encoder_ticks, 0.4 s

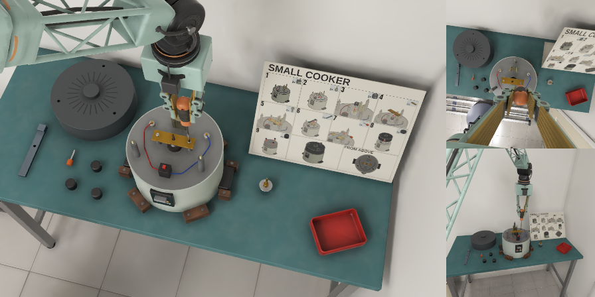R joints 34 35 89 1 55 -34, 724 -456 1119, 2 1 -100, 0 -100 -1, 31. Torso joints 146. Base. Camera 167 -679 2141, 43 10 -90, 24 -97 0
2431,2446,3059,2061,2678,1658,31,146,0,0,2048

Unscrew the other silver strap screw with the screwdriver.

2435,2450,3052,2067,2684,1223,0,146,0,0,2048
